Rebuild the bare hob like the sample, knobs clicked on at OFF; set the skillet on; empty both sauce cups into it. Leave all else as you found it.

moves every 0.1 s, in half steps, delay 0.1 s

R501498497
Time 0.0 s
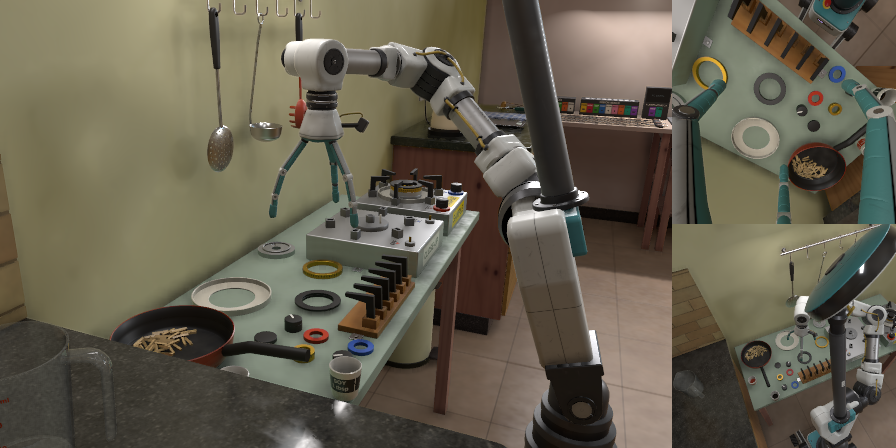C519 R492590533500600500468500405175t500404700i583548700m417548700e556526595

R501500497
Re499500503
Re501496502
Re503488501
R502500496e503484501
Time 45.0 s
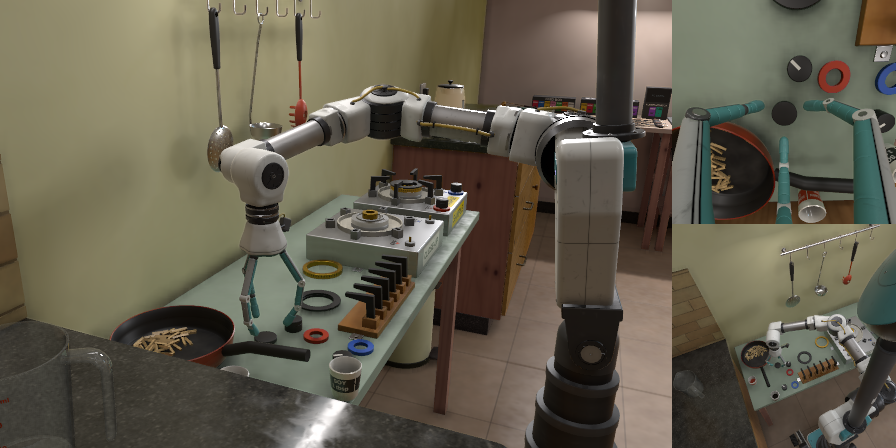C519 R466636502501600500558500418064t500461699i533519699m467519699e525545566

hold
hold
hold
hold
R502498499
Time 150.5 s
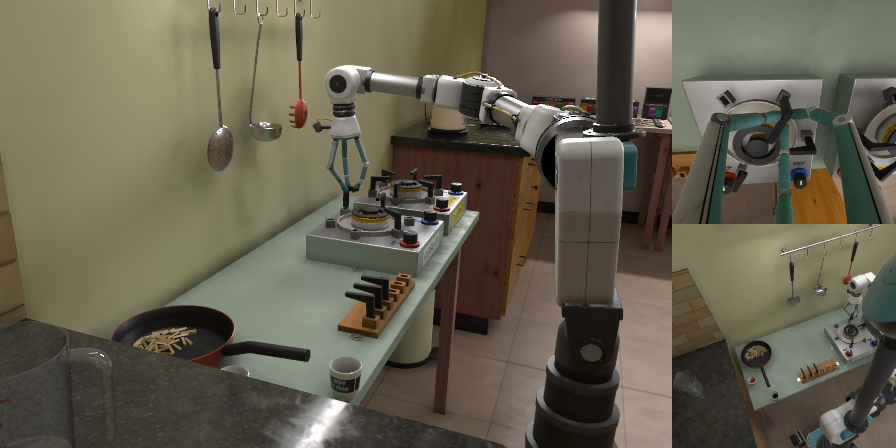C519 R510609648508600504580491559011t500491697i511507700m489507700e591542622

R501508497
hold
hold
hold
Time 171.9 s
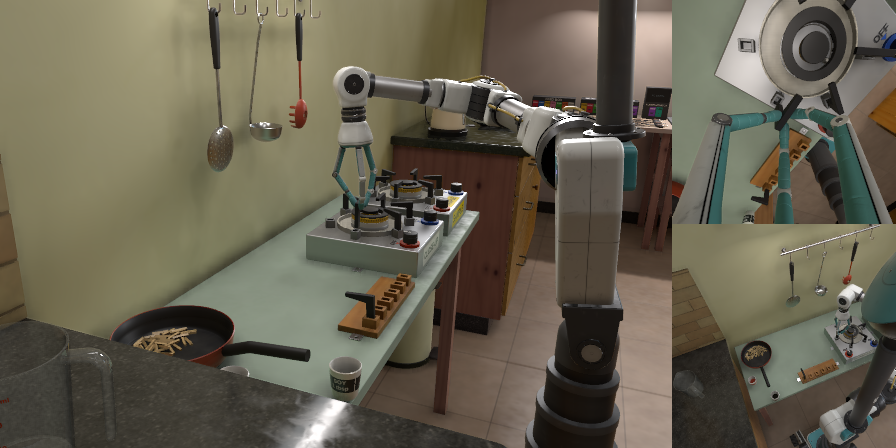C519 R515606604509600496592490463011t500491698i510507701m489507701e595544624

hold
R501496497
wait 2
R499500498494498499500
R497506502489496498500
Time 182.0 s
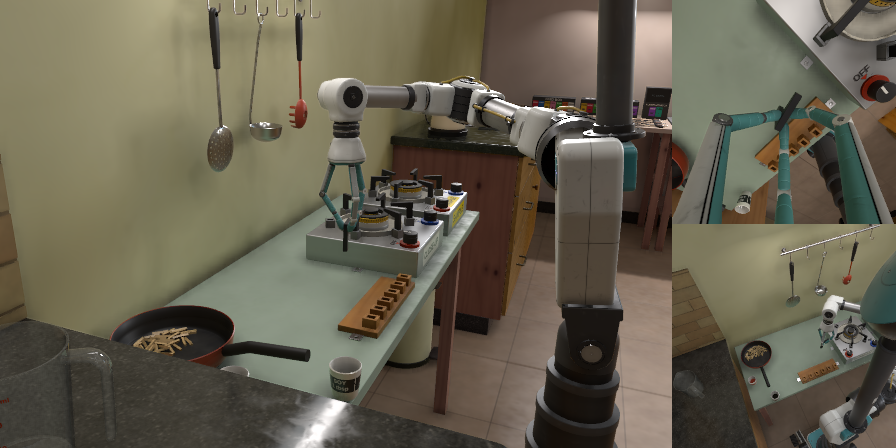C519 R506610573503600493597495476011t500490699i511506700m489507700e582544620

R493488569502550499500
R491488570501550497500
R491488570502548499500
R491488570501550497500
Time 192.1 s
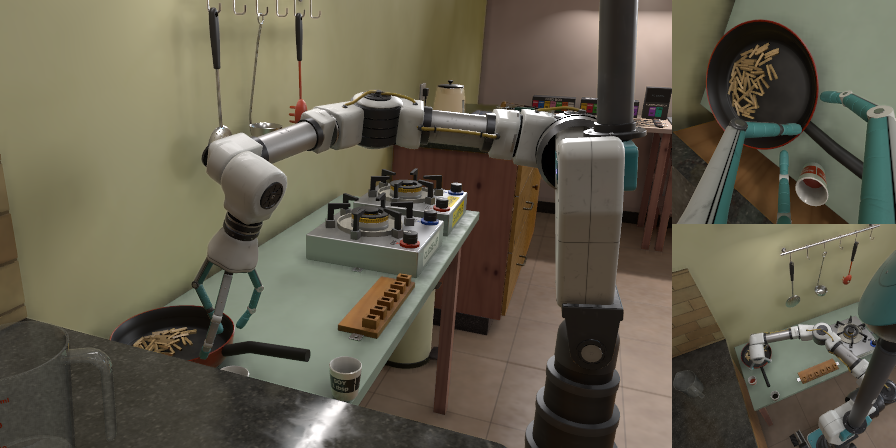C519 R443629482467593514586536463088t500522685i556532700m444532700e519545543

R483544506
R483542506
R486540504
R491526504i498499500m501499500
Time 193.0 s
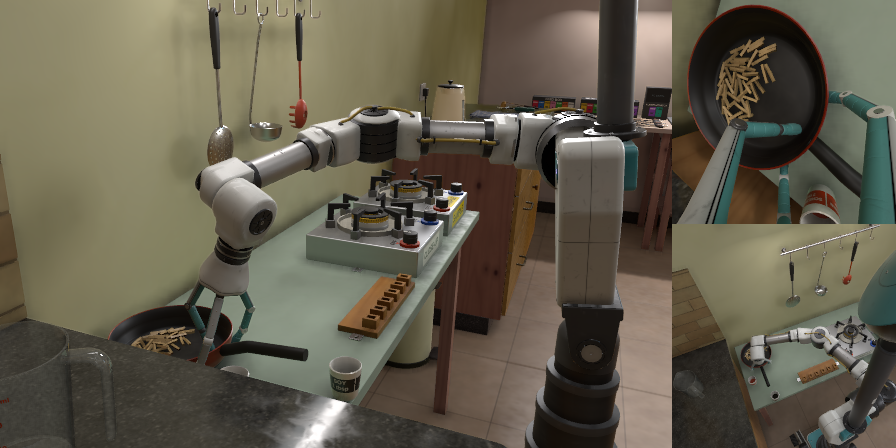C519 R439639483467593514586536463088t500522685i556532699m444532699e518552541

hold
Rt500511491
Rt500511490m500499500
Rt500514486i498498500m500497500
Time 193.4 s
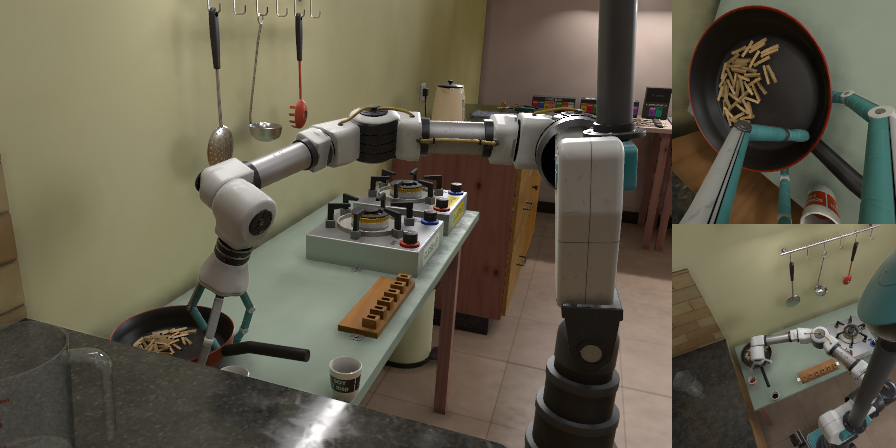C519 R439639483467593514586536463098t500533677i557534699m443534699e518552541

Rt500515485i497496500m501495500
Rt500514486i495492501m504491501
Ri493487501m507487501
Rt500510490i490482501m510483502
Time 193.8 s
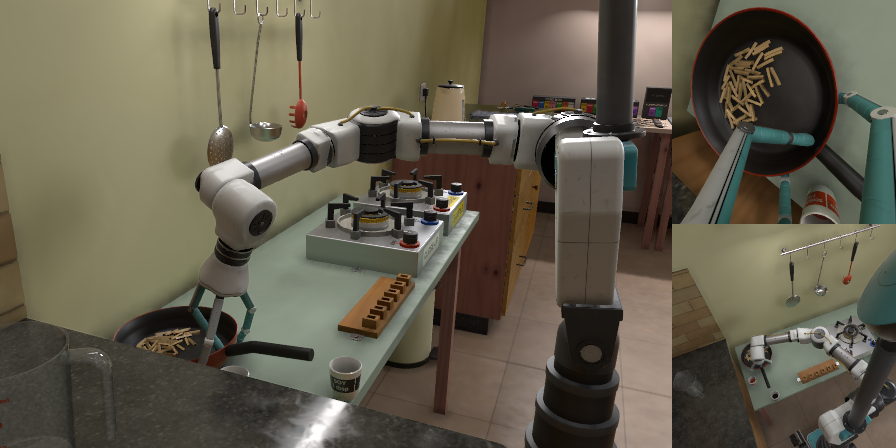C519 R439640483467593514586536463106t500539671i559537699m441536699e518552541

hold
hold
hold
hold
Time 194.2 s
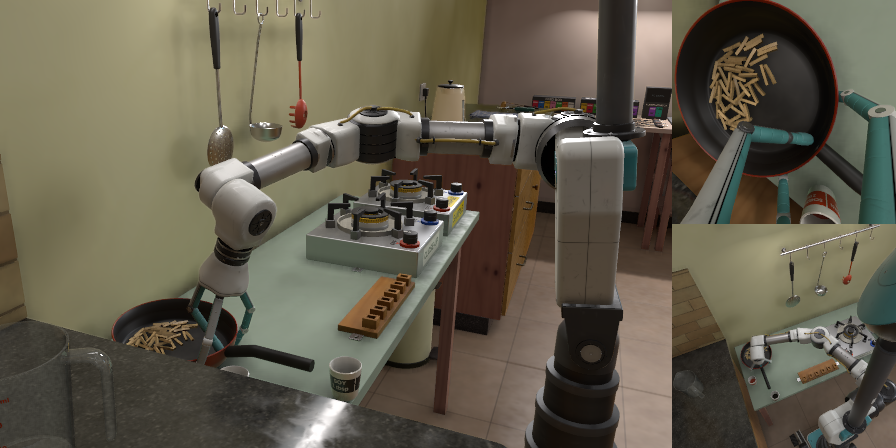C519 R439640483467593514586536463101t500538672i558532699m441532700e518552541

R502492499
hold
hold
R503492498
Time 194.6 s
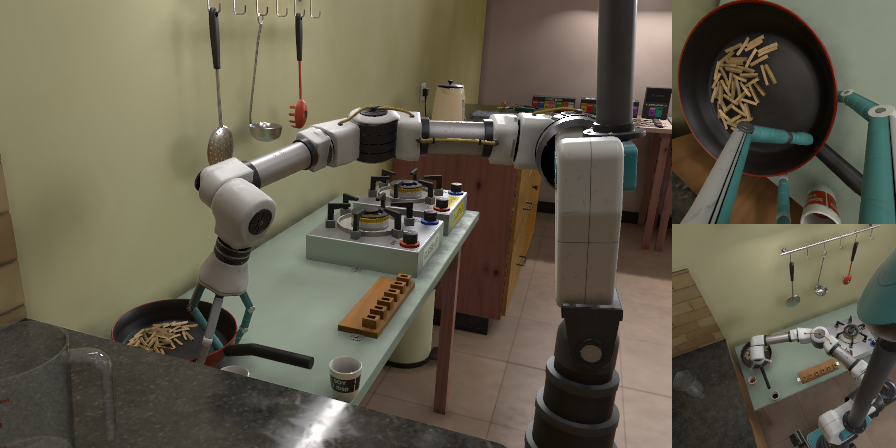C519 R439639483467593514586536463101t500537672i558533699m441532700e518552541

R503492498
R503488498
R503486498
R503482498
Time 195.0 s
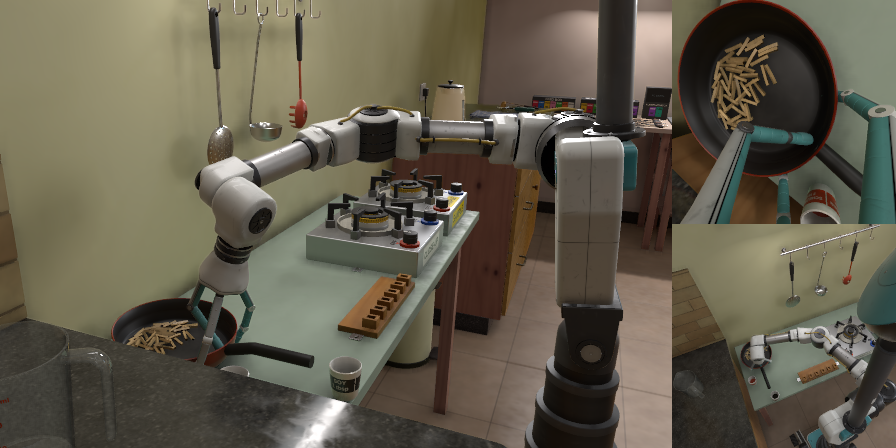C519 R439639483467593514586536463101t500537672i558533699m441532700e518552541

R503476498
R503468498
R503464498
R502470499
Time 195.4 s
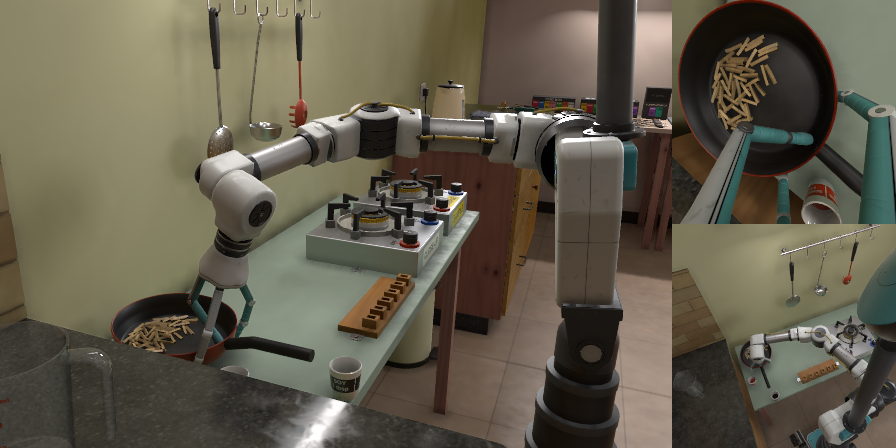C519 R439635483467593514586536463101t500537672i558533699m441532700e518550541

hold
R502490499
R503494498501500502500
hold
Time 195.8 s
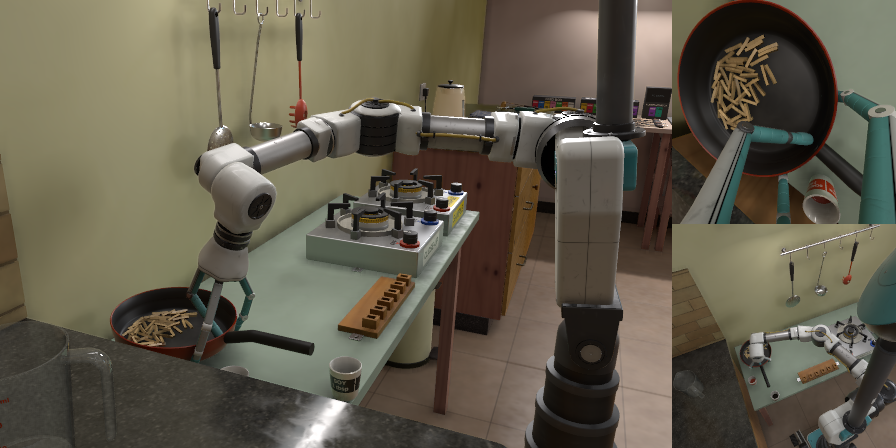C519 R439633483467593514586536463101t500537672i558533699m441532700e518548542

hold
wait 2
R502496499
R502498499
hold
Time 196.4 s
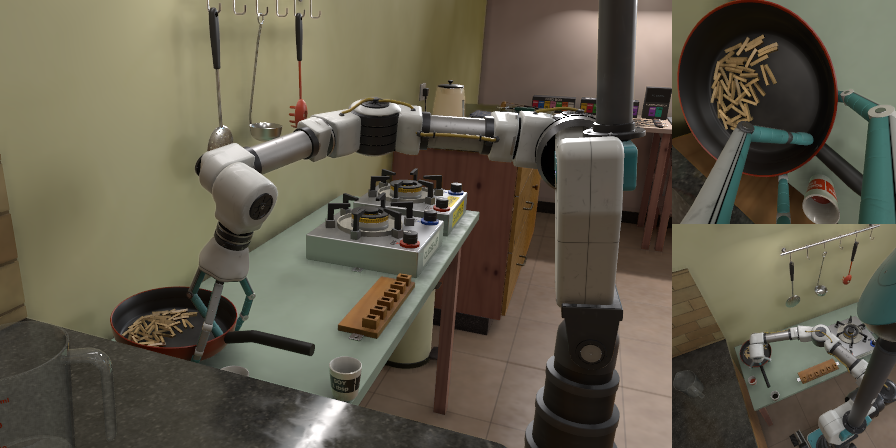C519 R439633483467593514586536463101t500537672i558533699m441532700e518548542

hold
hold
hold
R502486499
R504476502
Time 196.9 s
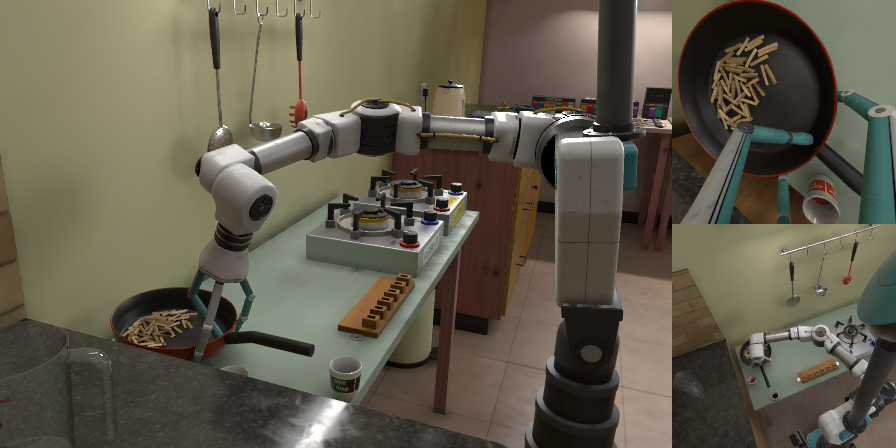C519 R439633483467593514586536463101t500537672i558533699m441532700e518548542

R512462511500502500500
R522456526500504500500
R535450546500506500500
R548448562499508498500
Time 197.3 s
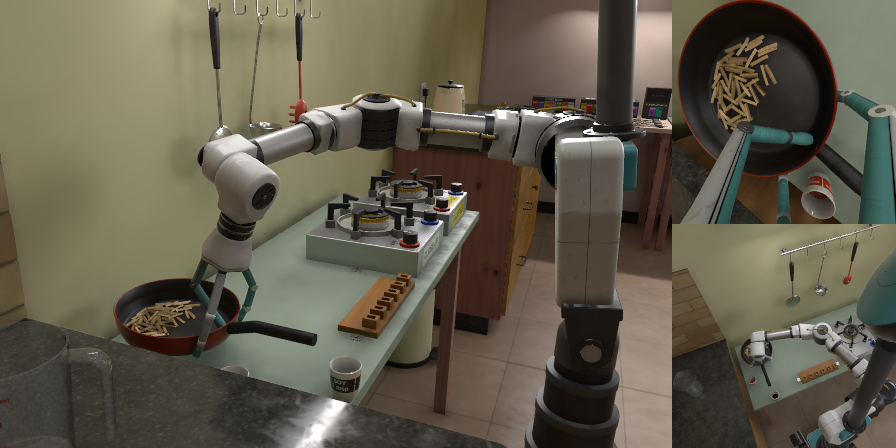C519 R441628486467593515585536462101t500537672i558533699m441532700e519546544

R558448579499510498500
R567448592499512498500
R574450602499512498500
R576452606498512497500
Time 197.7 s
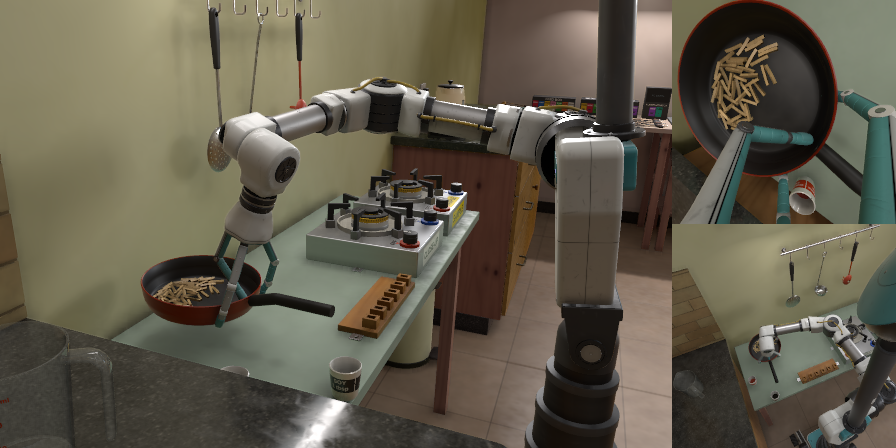C519 R450621499468594516583535457101t500537672i558532699m441532700e523540558

R579454606498512497500e558466608
R579458606498512497500
R579458606499514498500
R579462606501514497500
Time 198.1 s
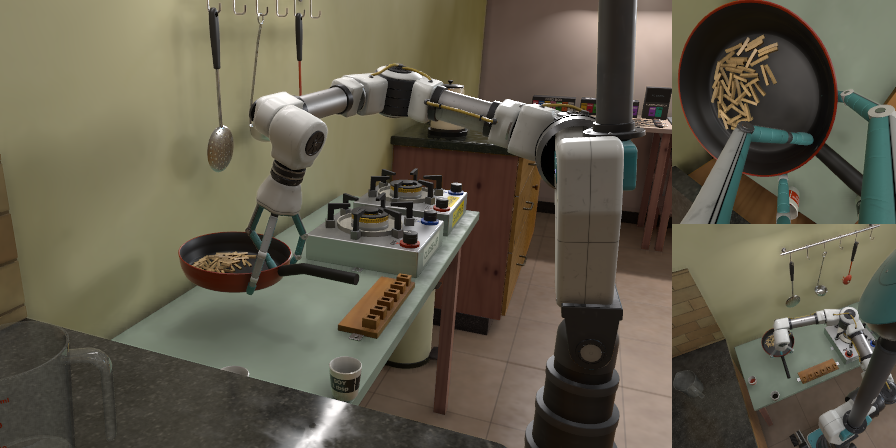C519 R463614518470594516580533451101t500537672i558532699m441532700e532534577

R580464608501514497500
R578464609501512497500
R578466609499512498500
R580466608499512498500
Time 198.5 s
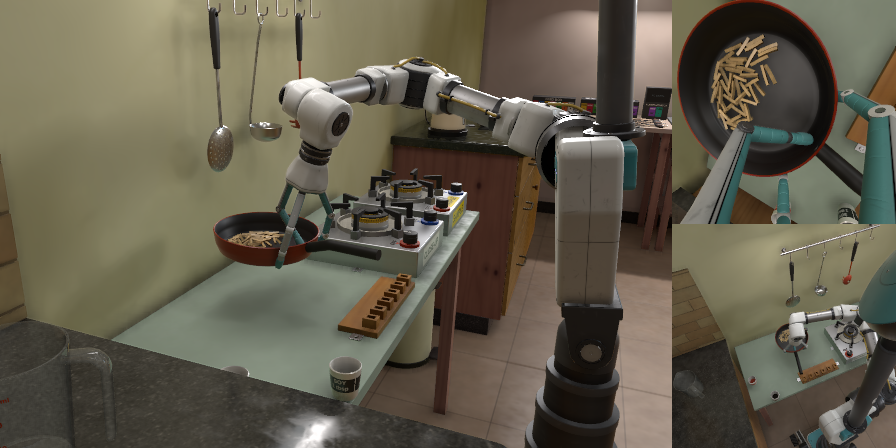C519 R476609536473595517577532445101t500537672i558532699m441532700e545531594

R580468608501514497500
R580470608501514497500e607498576
R580472608501514497500e612502566
R580474608499512498500e615508564
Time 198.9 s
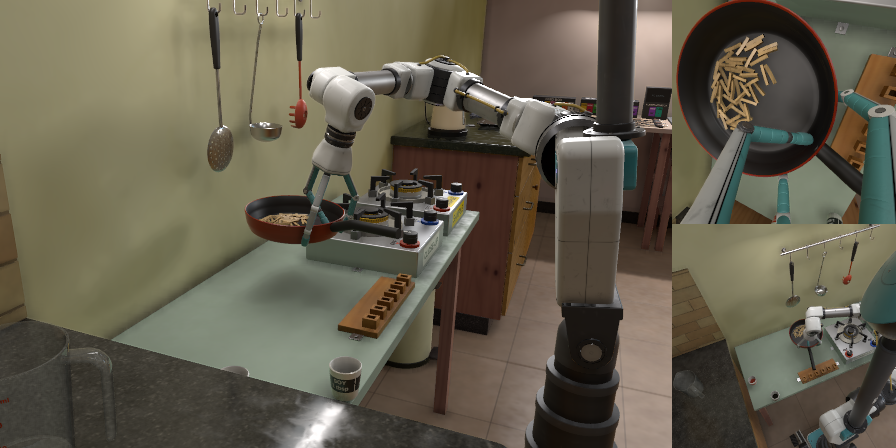C519 R489605555475595519573531439101t500538672i558532699m441532700e562531608

R580474608499512498500e619516559
R581476610501512497500e623520554
R581478610501512497500e625520545
R579480611501514497500
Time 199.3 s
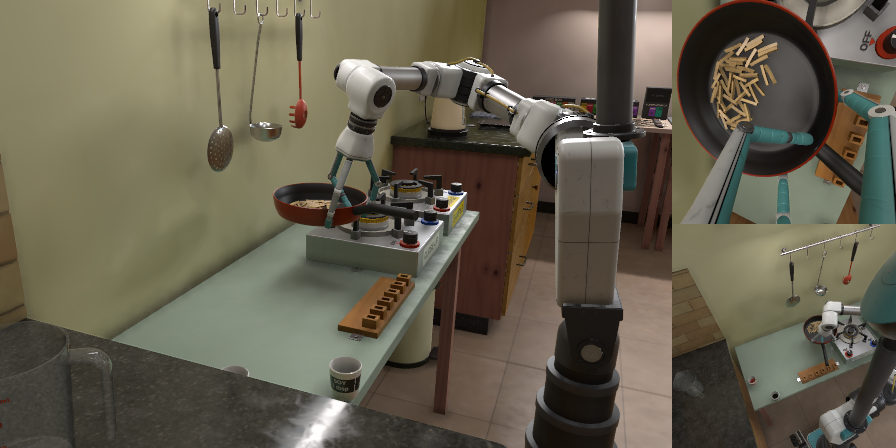C519 R502601574477595519569530434101t500537672i558532699m441532700e582533618

R579480611501514497500
R581482610499514498500
R578486609502512499500
R577492607502512499500
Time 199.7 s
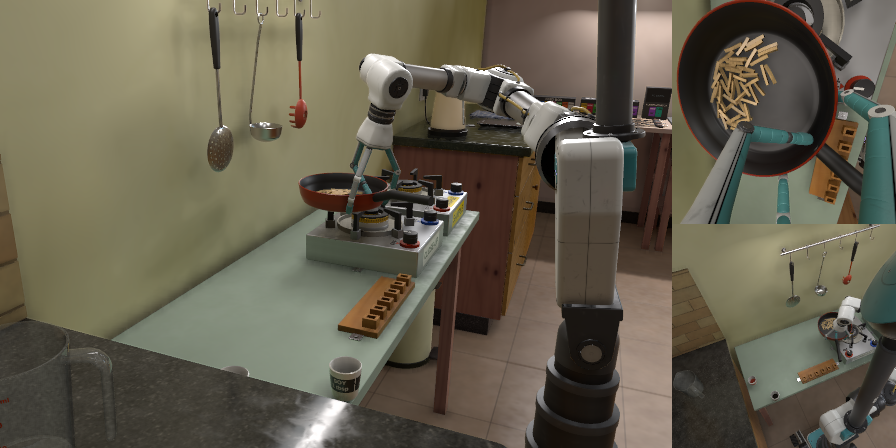C519 R515599593480596520564528428101t500537672i558532699m441532700e602537624

R571496599502512499500
R567500588502512499500
R555504574502510499500
R545510559
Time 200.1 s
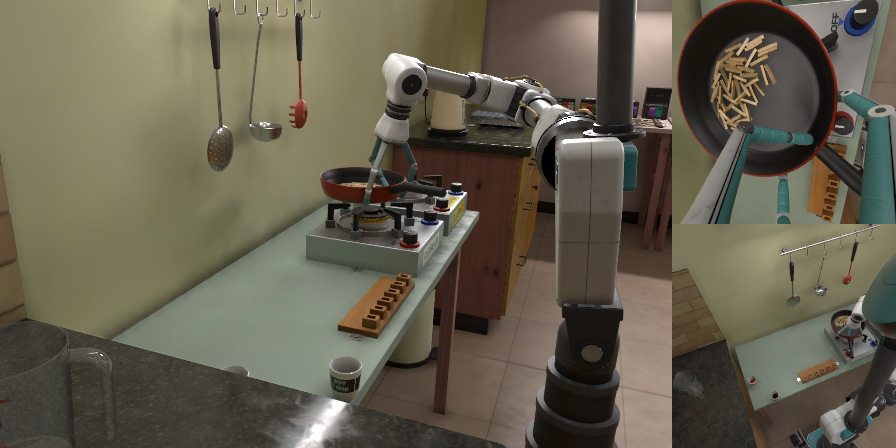C519 R527599610482596521559528425101t500537672i558533699m441532700e620544625

R530514538500504500500
R519516521500504500500
R510508508
R506502501502502499500
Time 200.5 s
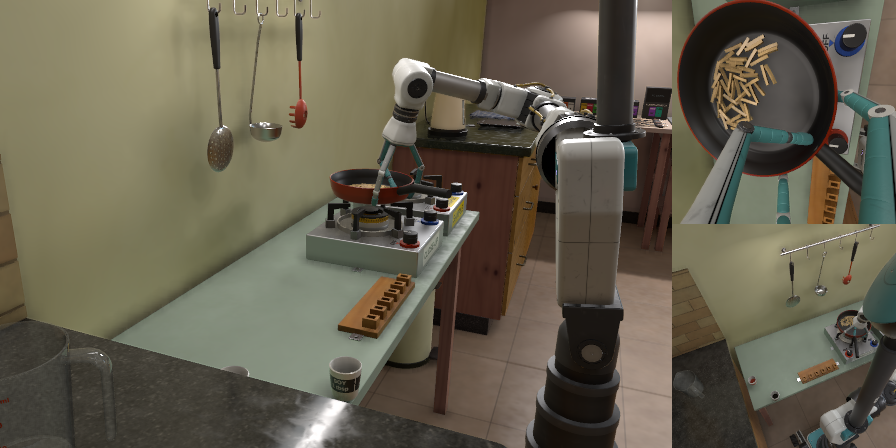C519 R532603617483596521557528423101t500537672i558532699m441532700e628548625

hold
hold
hold
hold
hold
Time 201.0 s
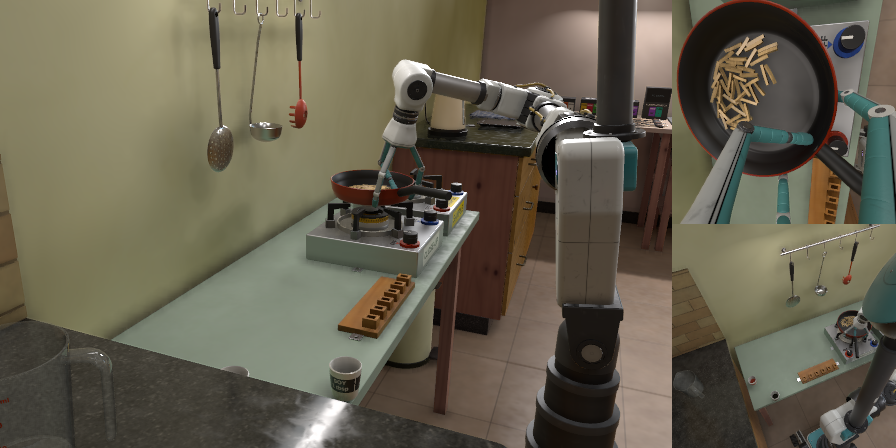C519 R532603617483596522557528423101t500537672i558532699m441532700e628549625

R499492496
hold
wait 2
R502502496
R499512496
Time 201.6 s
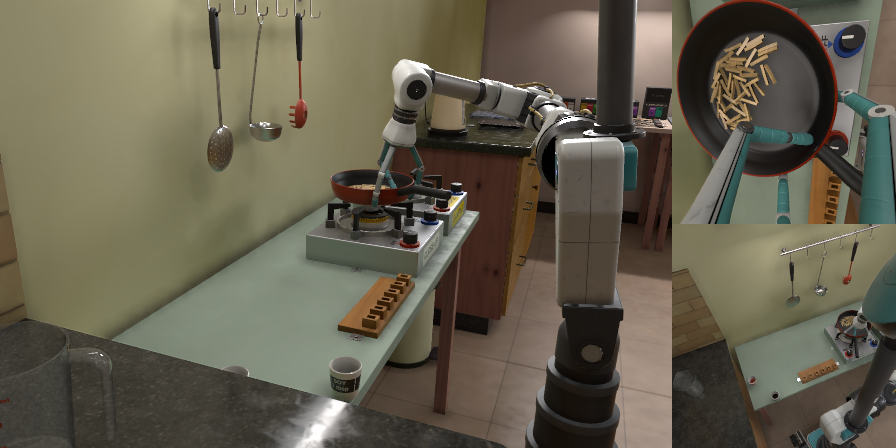C519 R532603617483596522557528423101t500537672i558532699m441532700e628548625

R499520496
R501518497
R502510496
R502502496
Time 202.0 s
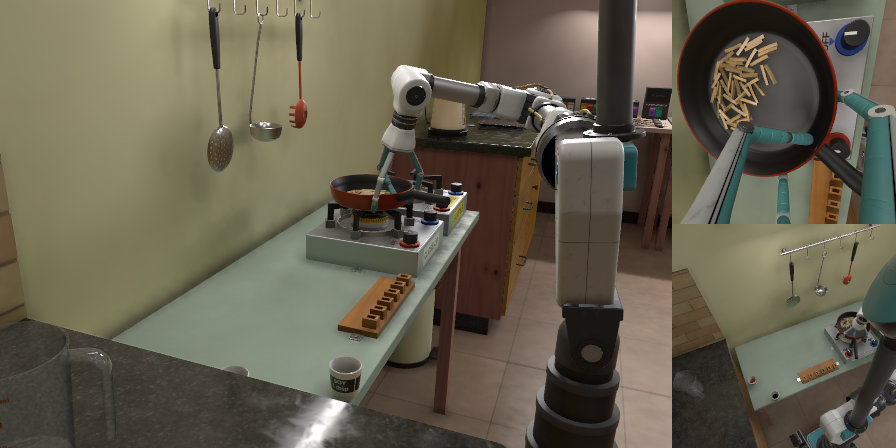C519 R532607617483596522557528423101t500537672i558532699m441532700e628549625

hold
hold
hold
Rt500488510i509505500m491505500
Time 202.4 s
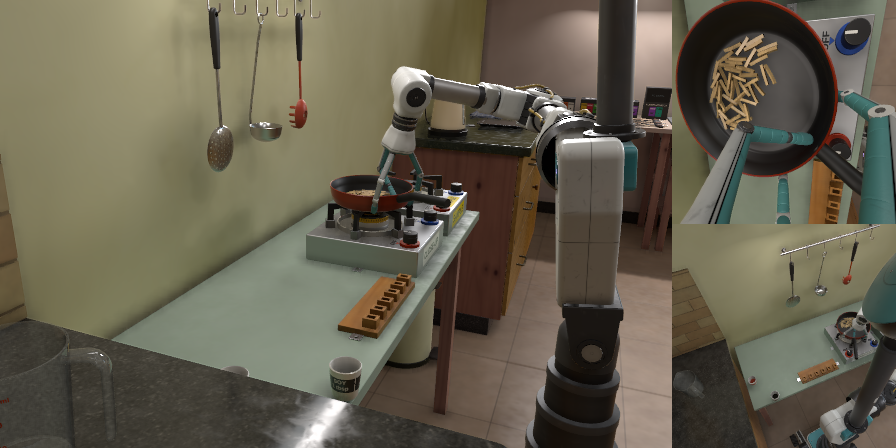C519 R532607617483596522557528423101t500537672i558532699m441532700e628549625

Rt500483513i512507499m488507499
Rt500482513i515509498m485509498
R502500499500500500500t500481511i509506499m491506499
Rt500485509i501502501m499502500
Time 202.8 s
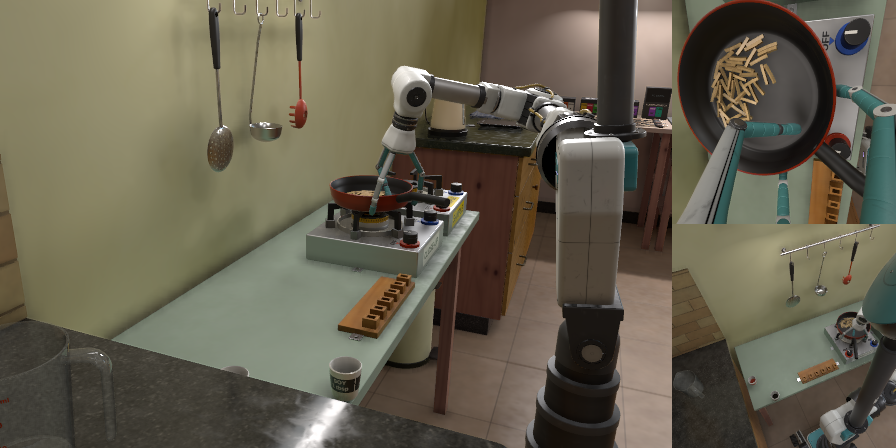C519 R532607617483596522557528423110t500519687i572540698m428540699e628549625

Rt500492505i497500501m503500500
hold
Rt500501500m502499501
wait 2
R503482493
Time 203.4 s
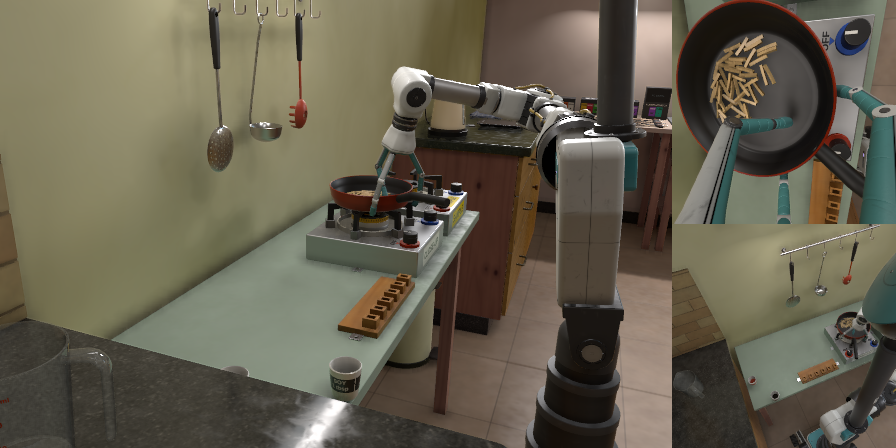C519 R532607617483596522557528423101t500508693i571541699m430540700e629549625

R505464490
R509444485
R511434483
R511436483
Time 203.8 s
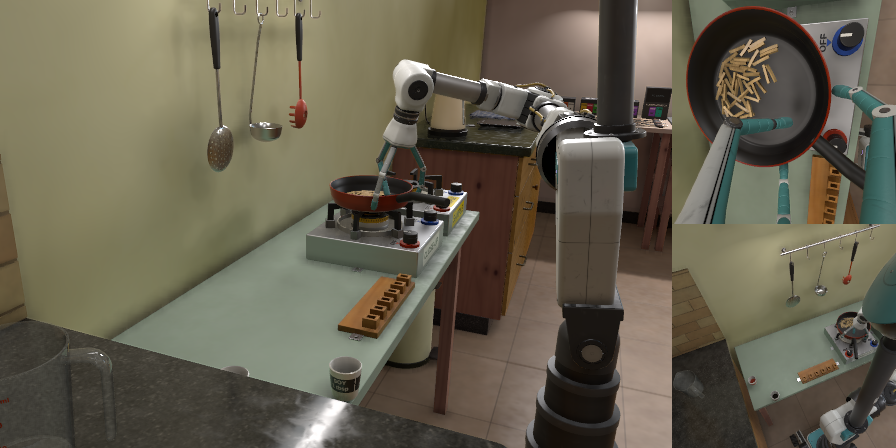C519 R532602616483596522557528423101t500508693i571541699m430540700e628549625

R510444486
R507462488
hold
hold
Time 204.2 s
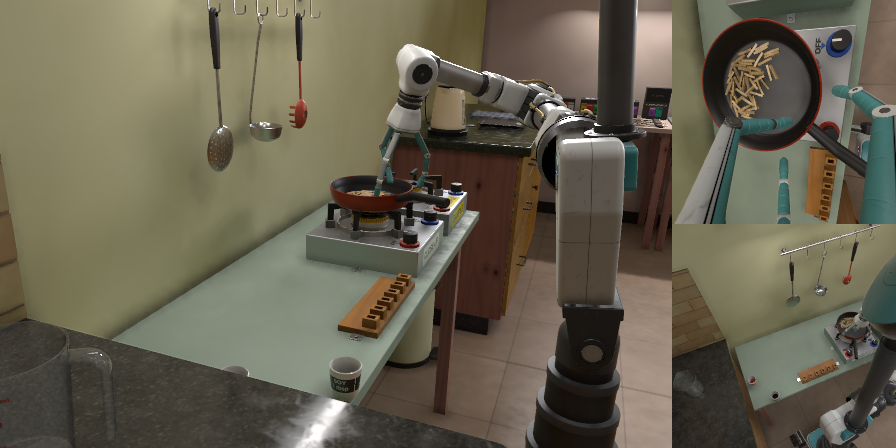C519 R534594614483596522557528423101t500508693i571541699m430540700e627547625

hold
R494484480497502499500t500474505i468481500m532482499e492488498
R483476459494506499500t500452506e474476500
R464474423491510501500t500458504
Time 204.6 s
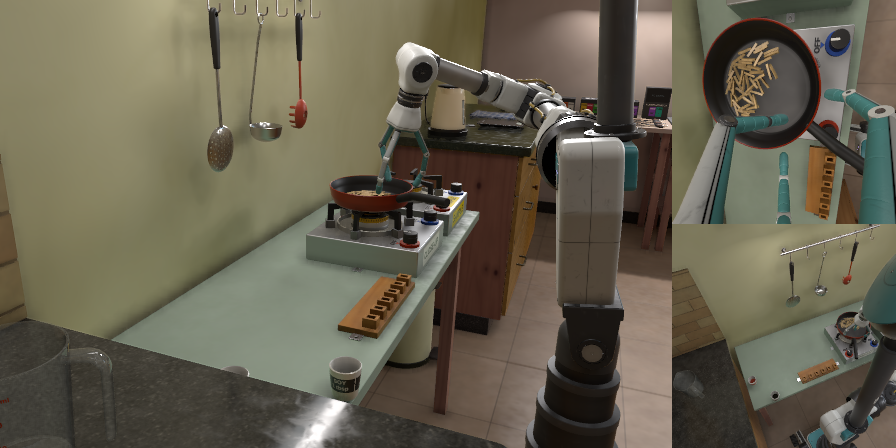C519 R533592613483596521557527422071t500490697i551529700m450529700e627547625

R450486394487514502500t500476501i494497500m505497500
R441496376484516501500
R440502367483516499500t500497500
R439508366483516499500e400464489
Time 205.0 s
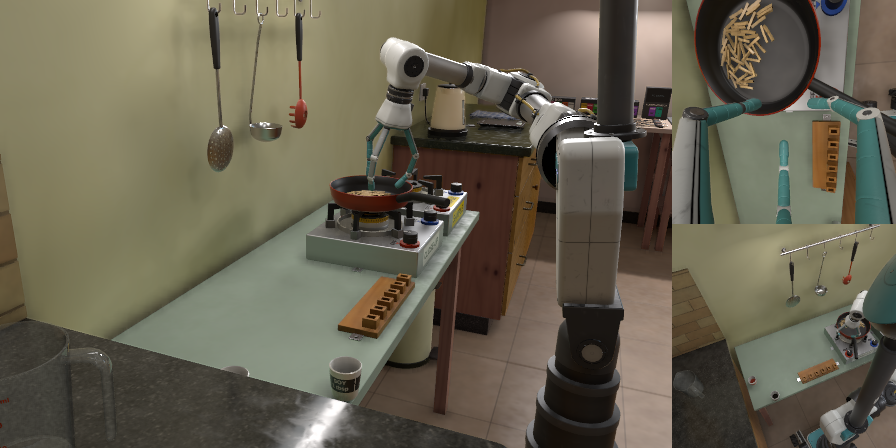C519 R525591596484598516550521416076t500456700i539522700m461522700e615540625

R439510366483516499500e398464483
R438514368483516499500
R438514368483516499500
R438516368483516499500
